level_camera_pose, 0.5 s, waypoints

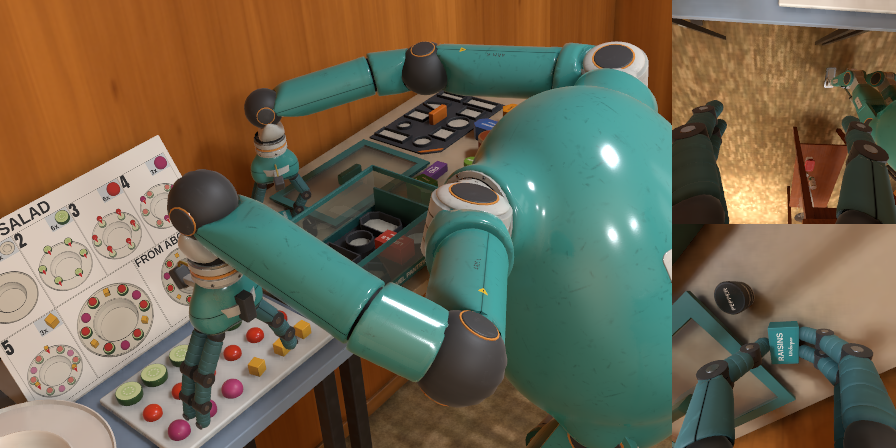R -212 938 1471, 0 100 0, -97 0 -24, 29, tips 0 -23 146, 12 23 147, -12 23 147. L -190 706 777, 1 100 0, 67 0 74, 126, tips 0 75 145, 12 -74 147, -12 -74 147. Base. Camera 960, -6 55 83, 99 12 0
R447735618500600500403500476029t500500500i500500500m500500500 L452677444501600500567500574126t500500500i500500500m500500500 B500500500

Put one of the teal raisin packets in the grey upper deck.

R450725623500600500403500474012t500517494i500486496m500486496
